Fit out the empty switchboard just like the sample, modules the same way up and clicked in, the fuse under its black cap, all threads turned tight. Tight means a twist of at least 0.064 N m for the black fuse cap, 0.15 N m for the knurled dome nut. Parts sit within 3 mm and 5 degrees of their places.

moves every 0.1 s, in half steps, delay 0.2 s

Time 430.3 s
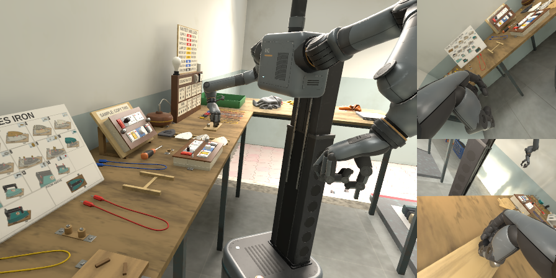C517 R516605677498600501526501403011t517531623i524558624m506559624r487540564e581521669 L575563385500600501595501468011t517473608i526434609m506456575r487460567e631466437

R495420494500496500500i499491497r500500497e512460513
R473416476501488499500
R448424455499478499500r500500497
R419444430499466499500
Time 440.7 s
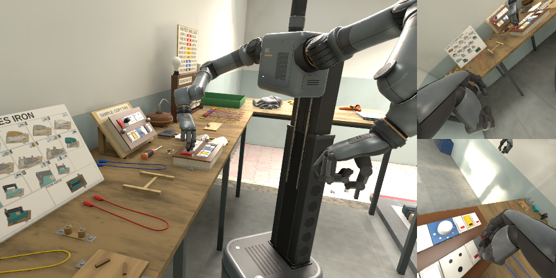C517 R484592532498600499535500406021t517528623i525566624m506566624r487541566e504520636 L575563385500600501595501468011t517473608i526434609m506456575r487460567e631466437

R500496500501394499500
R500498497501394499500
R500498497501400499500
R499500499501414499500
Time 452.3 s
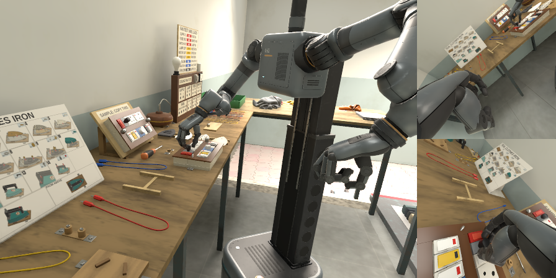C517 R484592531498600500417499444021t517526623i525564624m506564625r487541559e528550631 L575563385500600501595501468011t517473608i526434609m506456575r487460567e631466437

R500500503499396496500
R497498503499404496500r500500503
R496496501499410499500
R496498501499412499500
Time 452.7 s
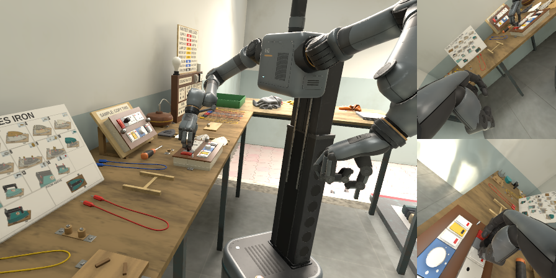C517 R485592531498600500482500402022t517528623i525566624m506566625r487541565e513530641 L575563385500600501595501468011t517473608i526434609m506456575r487460567e631466437

R497498500500412497500
R499496499500410497500
R499496499500402497500
R500498500500396497500
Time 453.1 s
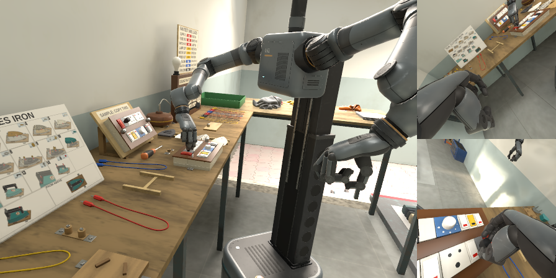C517 R484593532497600499547501412022t517528623i525566624m506566625r487540566e500516633 L575563385500600501595501468011t517473608i526434609m506456575r487460567e631466437

R500498497500394497500
R500498497501398499500
R499500499501410499500e485494413
R500500500504430499500
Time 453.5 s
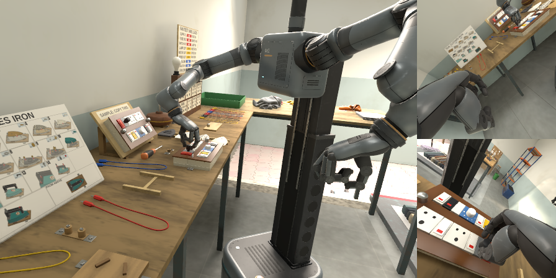C517 R484593532498600498596501470022t517528623i525566624m506566625r487540566e495518616 L575563385500600501595501468011t517473608i526434609m506456575r487460567e631466437

R500500500503462500500
hold
hold
hold
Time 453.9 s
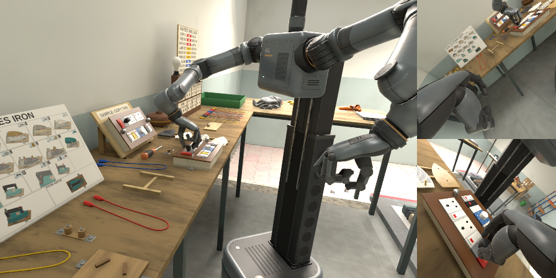C517 R484593532499600499599501512022t517527623i525566624m506566625r487540566e493517602 L575564385500600501595501468011t517473608i526434609m506456575r487460567e631466437

R501498499500502500500t500503500i500497500m500495499
R501498499500504500500t500504500i500496500m500494499
R500500500500506500500t500502500m500494500
R500500500500508500500t500499500i500496500m500495500
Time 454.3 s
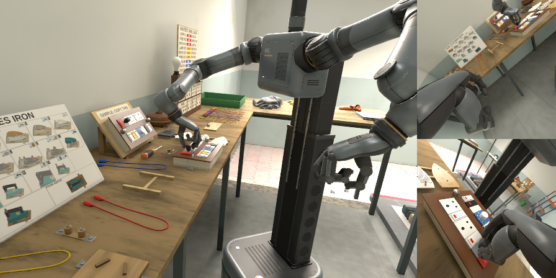C517 R484593532499600499599501511020t517528623i525565624m506564625r487540566e493517602 L575563385500600501595501468011t517473608i526434609m506456575r487460567e631466437

R501500501500508500500i500496500m500495500
R501500501500506500500i500496500m500501500
R500500500500506500500i500495500
R500500500500512500500i500495500
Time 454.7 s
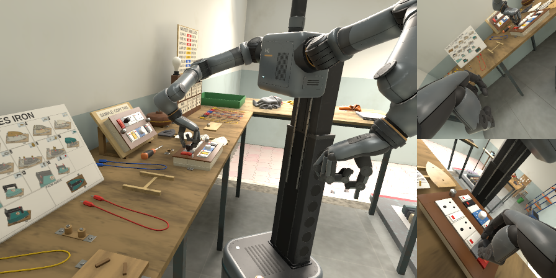C517 R484593532499600499600501506016t517527624i525560625m506559625r487540566e493518603 L575563385500600501595501468011t517473608i526434609m506456575r487460567e631466437

R500500500500536500500t501509498i500497499m500495498
R500500500500562500500t501515496i500495497m500491497r500500497
R500500500500584500500t502515496e512498576
R500500500500598500500t502515496i500494497m500492497r500500497
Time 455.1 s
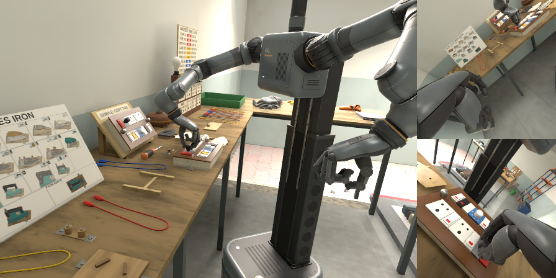C517 R484593531499600499599501485013t516528623i524558625m506559624r487540566e493518607 L575564385500600501595501468011t517473608i526434609m506456575r487460567e631466437

R500500500500604500500t502516496i499493498m500491497r500500497
R500500500499604501500t502518495i499491497m500490496r500500497
R501500501499598501500t502520494i499490497m500489495
R501500501499590501500t503522493i499490496m500487494r500500497e539516560
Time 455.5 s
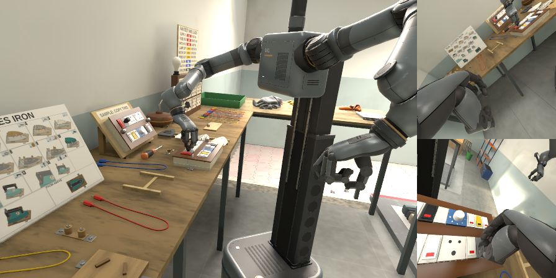C517 R484593531499600500562501422011t516530623i524558624m506559625r487540562e497518624 L575563385500600501595501468011t517473608i526434609m506456575r487460567e631466437

R500502500500586500500t505521493
R500500500499588501500r500501497e558560536
R501500499499590501500
R500500500500598503500t509521493i499493497 L499500501
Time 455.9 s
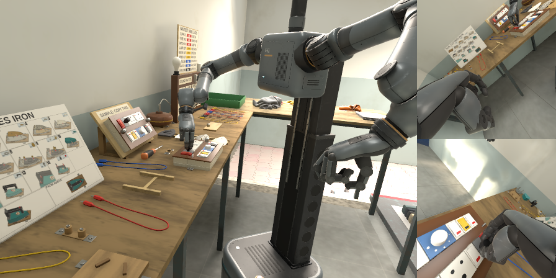C517 R485593531500600500499500400010t513531623i524556624m506559625r487540559e505520638 L575563385500600501595501468011t517473608i526434609m506456575r487460567e631466437

R497500500501604501500t512521493m500485493r500501499 L500500500
R496500501501608501500t514521493i500496498
R493500504503608503500i500498499m500482491r500501499 L499500501
R493502510504608502500t502513495i500498499r500501499
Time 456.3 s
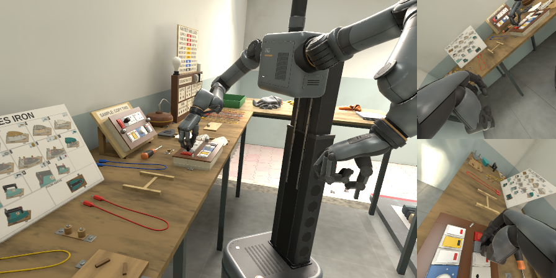C517 R485592530501600498432499427007t515533623i524551622m506562626r487541557e520540639 L576563385500600501595501468011t517473608i526434609m506456575r487460567e631466437

R494504514504608502500t498513495i500495499m500485494
R499502514504608502500e537546395
R502502514506604500500e527532394
R504504513504592499500m500484493e520518406
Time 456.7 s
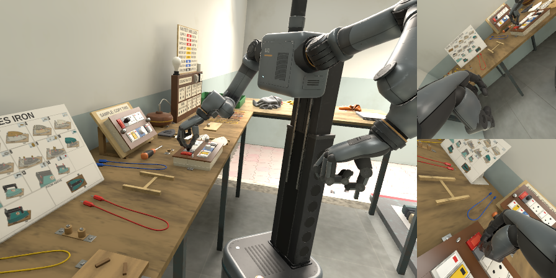C517 R483592530499600497400499499001t521539621i524551622m506561625r486542556e533556621 L575564385500600501595501468011t517473608i526434609m506456575r487460567e631466437

R507506513504570499500e509508430
R508502509504536499500t499516494i500495498m500482492e503502462
Re502500487
R510502507503502497500 L506496503
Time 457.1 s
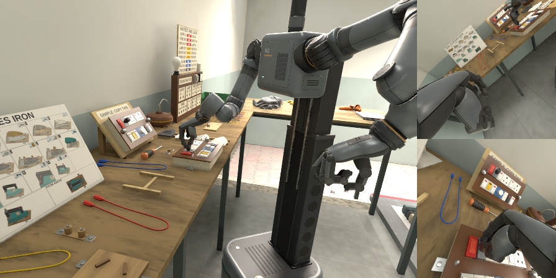C517 R482593530498600498417500556001t520538622i524550622m506562626r486543556e537561602 L575564385500600501595501468011t517473608i526434609m506456575r487460567e631466437

hold
Rt500511496i500497499m500488496
Rt500503499i500499500m500497499
Rt500499500i500501500m500501500
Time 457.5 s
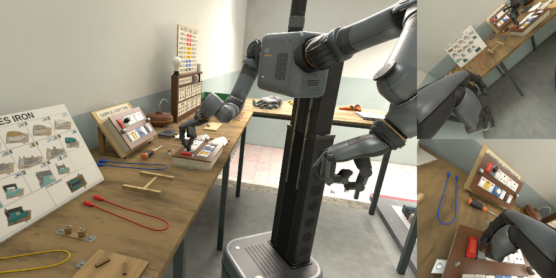C517 R482593530498600498418499558001t520538622i524550622m506561626r486543556e537561600 L575564385500600501595501468011t517473608i526434609m506456575r487460567e631466437

Rt500499500i500501500
Rt499498500i500502500m500501500
Rt499498500i500503500m500502499 L500498503
Rt498492500i501512501m500507498r500499503
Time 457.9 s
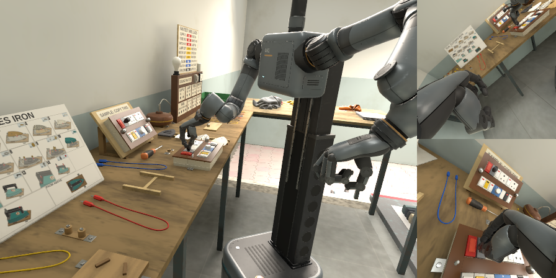C517 R483593531498600499419500558005t521536622i524551622m506564627r486543556e537561600 L575564385500600501595501468011t517473608i526434609m506456575r487460567e631466437

Rt496484500i502518501m500512497r500498506
Rt496481501i503527502r500497507
Rt498489501i502522501r500499506
Rt499497501i501509501m500501500r500500505
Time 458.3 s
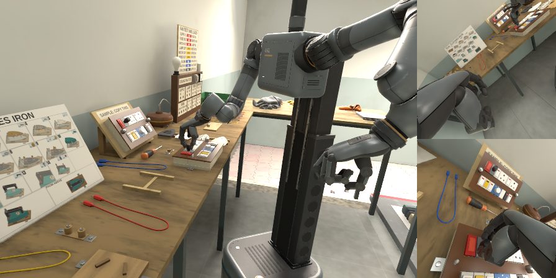C517 R483593531499600499419500558026t519525622i525564623m506572625r487541560e537561600 L575564385500600501595501468011t517473608i526434609m506456575r487460567e631466437

Ri500499501
hold
R500498500r500500501
R500496500
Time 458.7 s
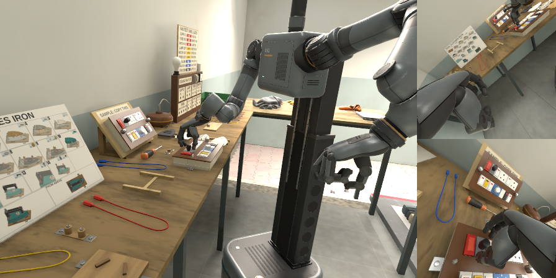C517 R484593532499600499419500558041t517518624i526577624m506575624r487540566e537561600 L575564385500600501595501468011t517473608i526434609m506456575r487460567e631466437

hold
R500496500500496500500
R500492500500484500500
R501488501500468500500
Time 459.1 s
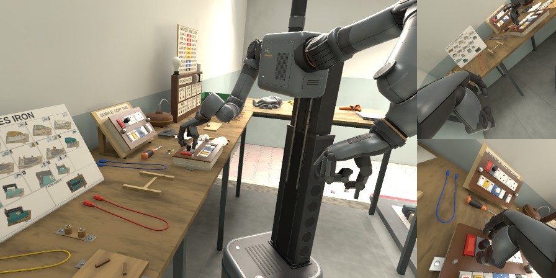C517 R484592531499600499418500558039t517519624i526575625m506575624r487540567e537561600 L575563385500600501595501468011t517473608i526434609m506456575r487460567e631466437

R501482501500450500500
R500476503500440500500e476484566
R499478501499442499500e475480564
R497482500499450499500
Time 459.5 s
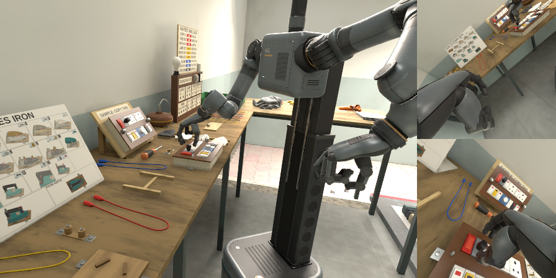C517 R484589531499600500405499531039t517519624i526575625m506575624r487540567e535560607 L575564385500600501595501468011t517473608i526434609m506456575r487460567e631466437

R487488498499462501500
R478494496498472504500
R472498496500476506500
R470502497498478504500
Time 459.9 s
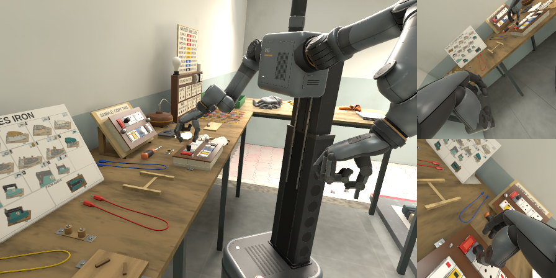C517 R482585531498600499400498497039t517519624i526575625m506575624r487540567e530556618 L575563385500600501595501468011t517473608i526434609m506456575r487460567e631466437

R480506499499486501500
R492512500
R499520499
R501524499
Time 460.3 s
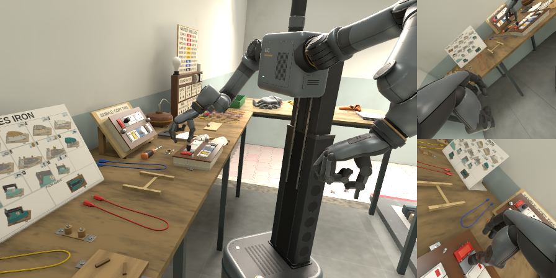C517 R477586530496600499401496483039t517519624i526575625m506575624r487540567e527553622 L575563385500600501595501468011t517473608i526434609m506456575r487460567e631466437

R501520501
R501520504500500500500
Rt500498500
hold
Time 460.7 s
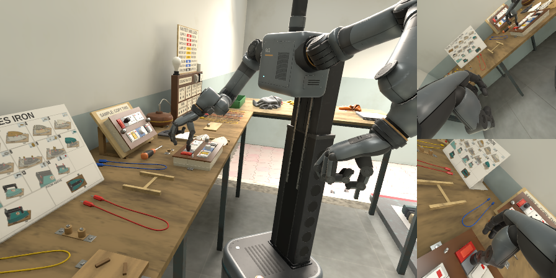C517 R477588530496600498402496483038t517520623i526575625m506575624r487540567e528554622 L576563385499600501595501468011t517473608i526434609m506456575r487460567e631466437

Rt499497501
R500518503t499497501
R500514503t499493501i500503500m500503500
R500504503t500492501
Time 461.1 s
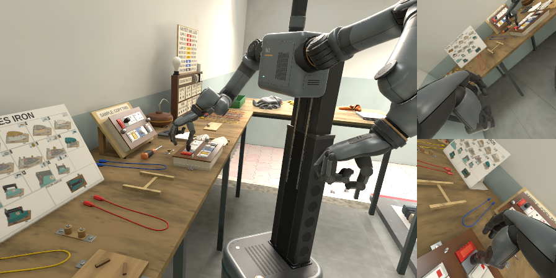C517 R477589530496600498402496483038t517520623i526575625m506575624r487540567e528554622 L576564385500600501595501468011t517473608i526434609m506456575r487460567e631466437

R500486503t500491501e493496504
R498462504t499491501e486492502
R491446511500496503500t500499500
R475458529501490501500t500503499
R453478549500484500500
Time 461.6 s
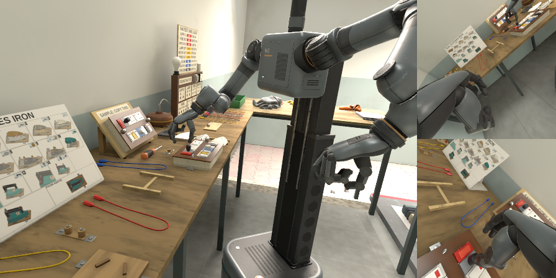C517 R476585530496600498401496483049t517512624i526578625m506578624r487540567e527553622 L575564385500600501595501468011t517473608i526434609m506456575r487460567e631466437

R430494575500478500500
R420500596500472500500t500501500e498444592
R422500604499468499500e500432595
R430498605499466499500e505428585
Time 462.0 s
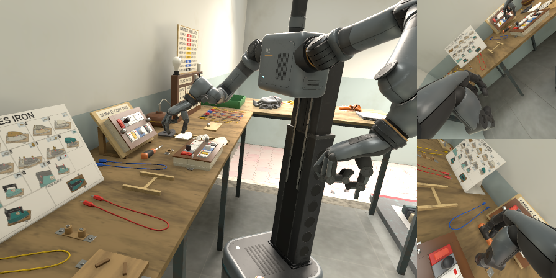C517 R467579541495600498404495471046t517515623i526578625m506578624r487540567e525547633 L575564385500600501595501468011t517473608i526434609m506456575r487460567e631466437

R440498604500468500500e508424574
R450498603500468500500
R460500602500468500500
R469502602501468499500
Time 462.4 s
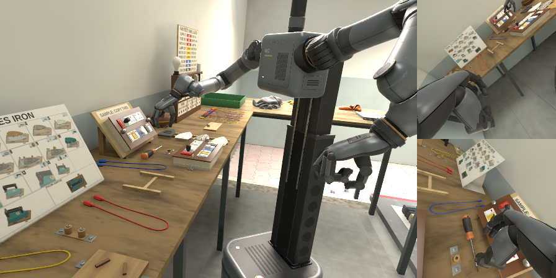C517 R451579564496600498415496448046t517515623i526578625m506578624r487540567e525531652 L575563385500600501595501468011t517473608i526434609m506456575r487460567e631466437

R480500602501468499500
R490498601499468499500
R500500600499468499500
R508500601501468499500
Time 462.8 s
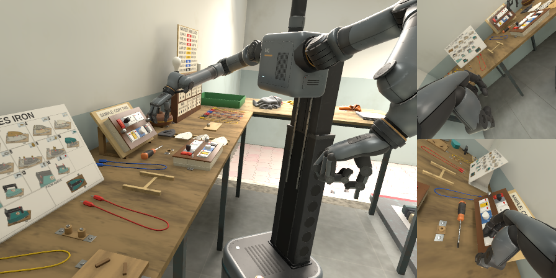C517 R444579586497600498430497428046t517515623i526578625m506578624r487540567e527512663 L575563385500600501595501468011t517473608i526434609m506456575r487460567e631466437

R521500600501468499500
R531502599500466497500
R541502598500466497500
R551502600500466497500
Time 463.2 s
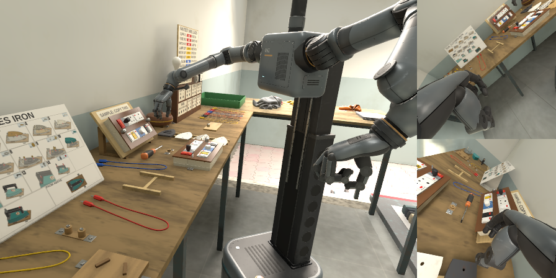C517 R445579609497600499449497414046t517515623i526578625m506578624r487540567e531499668 L575564385500600501595501468011t517473608i526434609m506456575r487460567e631466437

R562502600502466496500
R572502599502466496500
R584502597500466497500
R593502599500466497500
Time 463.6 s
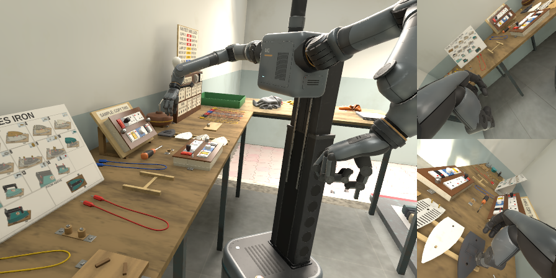C517 R455579631497600499473498404046t517515623i526578625m506578624r487540567e538494671 L575563385500600501595501468011t517473608i526434609m506456575r487460567e631466437

R605504599502466496500
R613504597502466496500
R622506597502466496500e590536512
R625514594502468496500e597566506
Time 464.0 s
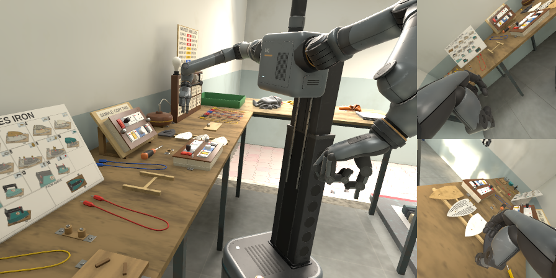C517 R474579652497600499498499400046t517515623i526578625m506578624r487540567e550492675 L575563385500600501595501468011t517473608i526434609m506456575r487460567e631466437

R614532583502474496500e579556498
R591546560502480496500
R557554535502488496500
R528554515502494496500
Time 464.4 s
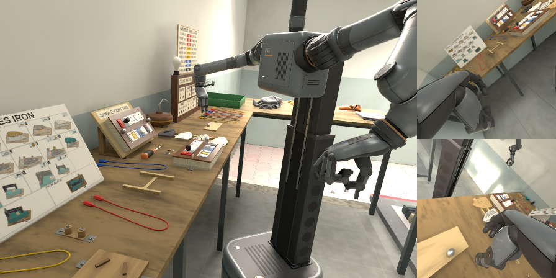C517 R499582673497600500521500402046t517515623i526578625m506578624r487540567e569501676 L575564385500600501595501468011t517473608i526434609m506456575r487460567e631466437

R510540505
R503524500
R503510500
hold
